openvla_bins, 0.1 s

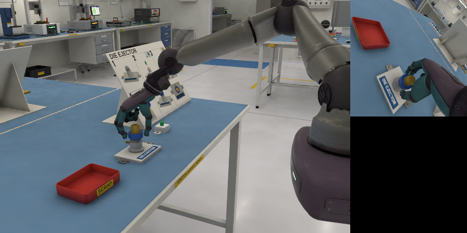R -119 48 1028, 2 94 33, -99 5 -9, 48, tips 15 15 124, 24 78 126, 6 78 126, -10 40 66, -21 40 58. Base. Camera 444, -1 -95 -32

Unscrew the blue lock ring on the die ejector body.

128 128 128 129 149 135 128 128 128 128 128 128 128 128 128 128 128 128 128 128 128 129 128 128 128
